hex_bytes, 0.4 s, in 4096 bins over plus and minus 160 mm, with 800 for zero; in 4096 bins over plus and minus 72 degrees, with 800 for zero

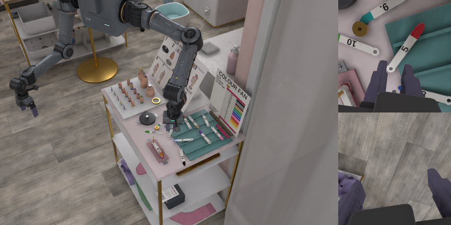R -838 1400 1386, 0 100 0, -86 0 51, 94. L 6 1258 1125, -10 98 18, 99 10 3, 24. Base. Camera 2097, 0 71 70, 100 0 0

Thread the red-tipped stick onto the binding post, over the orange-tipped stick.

80080080080080080000086585B84280D81BA33BF3800800800
